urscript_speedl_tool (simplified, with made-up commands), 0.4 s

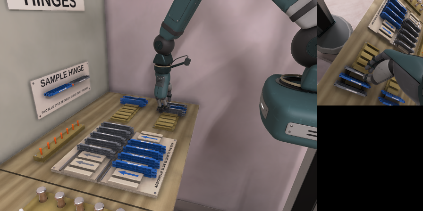R 53 342 799, 29 80 53, -38 60 -70, 13, tips 15 33 124, 24 61 125, 7 61 126. Base. Camera 414, 2 41 91, 100 -4 0

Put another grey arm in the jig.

speedl(in_tool([-0.007, -0.018, 0.041, 0.00, -0.27, -0.35]), a=5)
rq_move(220)
set_thumb([0.000, 0.000, 0.000])
set_index([0.000, 0.000, 0.000])
set_middle([0.000, 0.000, 0.000])
set_base([0.000, 0.000, 0.000])
